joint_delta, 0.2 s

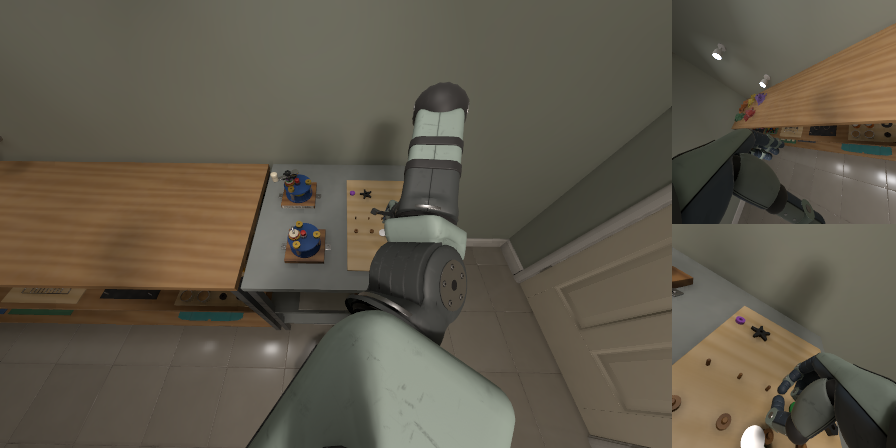R joints 136 60 -53 117 -28 42 -3, 238 -564 67, 25 8 -97, 30 -95 0, 0, tips 14 29 90, 16 45 92, 5 36 62, -8 34 56. L joints 151 49 52 106 67 -10 -37, 511 277 422, 0 0 -100, -100 0 0, 81, tips 13 10 103, 18 -89 104, 3 -89 105, -11 -90 102. Torso joints 812. Base. Head -54 55. Camera 96 -59 734, 33 -46 -82, -81 -59 0

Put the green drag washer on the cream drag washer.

R500500499499499499500500t500499500i499503500m500500500r500500500 L499500500499499500499500 B500500500
